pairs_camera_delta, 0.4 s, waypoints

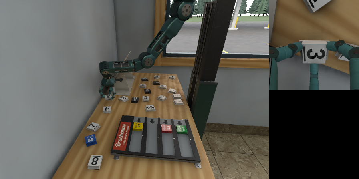R -189 44 1033, -9 89 45, -18 43 -89, 52, tips 0 -35 152, 31 18 152, -27 16 152. Base. Camera 573, -1 -89 -47

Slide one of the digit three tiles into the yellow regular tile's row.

position x=+35 y=+4 z=-72 rotation rx=-14.9 ry=+11.6 rz=+29.3 grip=-15 thumb thumb_x=+0 thumb_y=+13 thumb_z=-4 index index_x=-16 index_y=-9 index_z=-5 middle middle_x=+12 middle_y=-6 middle_z=-4 | base forward=+0 left=+0 turn_left=+0.0
